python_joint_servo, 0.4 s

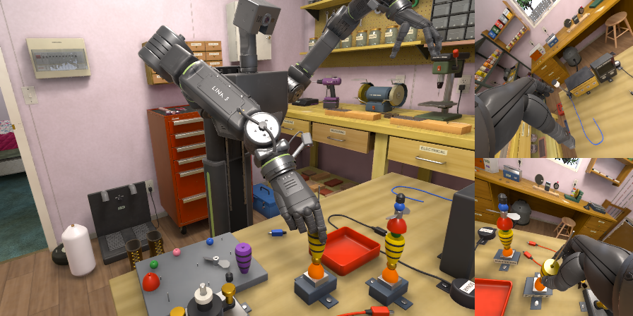R joints -44 133 14 95 74 -22 96, 604 -375 132, 19 29 -94, 84 -54 0, 19, tips 12 17 105, 12 60 105, 5 38 52, -8 36 47, -18 35 43. L joints 149 27 -125 85 113 -69 47, 553 133 425, 0 0 -100, -100 0 0, 81, tips 13 10 103, 18 -89 104, 3 -90 105, -11 -90 102, -24 -88 86. Torso joints 699. Base. Camera 852 -763 419, -72 62 -31, 66 75 -5
right.servo_j([-0.765, 2.315, 0.245, 1.665, 1.300, -0.379, 1.683])
right.gripper.move(0.019)
right.move_thumb(0.012, 0.017, 0.105)
right.move_index(0.012, 0.060, 0.105)
right.move_middle(0.005, 0.038, 0.052)
right.move_ring(-0.008, 0.036, 0.047)
right.move_little(-0.018, 0.035, 0.043)
left.servo_j([2.602, 0.476, -2.183, 1.480, 1.976, -1.203, 0.821])
left.gripper.move(0.081)
left.move_thumb(0.013, 0.010, 0.103)
left.move_index(0.018, -0.089, 0.104)
left.move_middle(0.003, -0.090, 0.105)
left.move_ring(-0.011, -0.090, 0.102)
left.move_little(-0.024, -0.088, 0.086)
torso.move(0.699)
base.move(0.000, 0.000, 0.000)

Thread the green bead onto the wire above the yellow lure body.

right.servo_j([-0.766, 2.316, 0.245, 1.663, 1.303, -0.378, 1.680])
right.gripper.move(0.028)
right.move_thumb(0.012, 0.011, 0.105)
right.move_index(0.012, 0.066, 0.105)
right.move_middle(0.005, 0.037, 0.058)
right.move_ring(-0.008, 0.034, 0.051)
right.move_little(-0.018, 0.034, 0.045)
